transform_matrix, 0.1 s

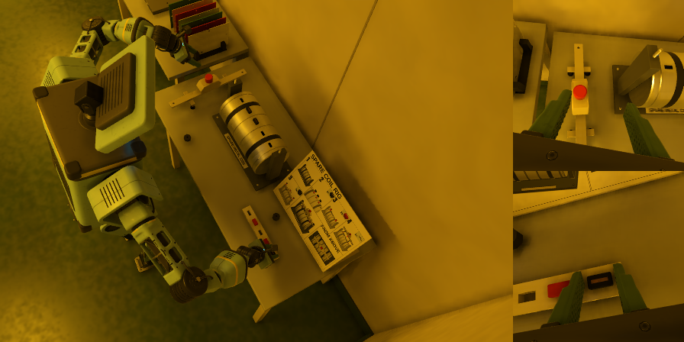R 449 -538 36, 65 0 -76, 0 -100 0, 37. L 502 289 329, 63 -11 -77, -18 -98 0, 65. Base. Camera 3 -855 1826, 28 34 -90, 87 -48 9
right matrix: 0.758 -0.002 0.653 0.449 -0.001 -1.000 -0.001 -0.538 0.653 0.000 -0.758 0.036; gripper: 0.037
left matrix: 0.755 -0.184 0.630 0.502 -0.144 -0.983 -0.115 0.289 0.640 -0.004 -0.768 0.329; gripper: 0.065
base: 0.000 0.000 0.000

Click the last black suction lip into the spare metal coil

right matrix: 0.758 -0.001 0.653 0.449 -0.001 -1.000 -0.001 -0.538 0.653 0.001 -0.758 0.036; gripper: 0.000
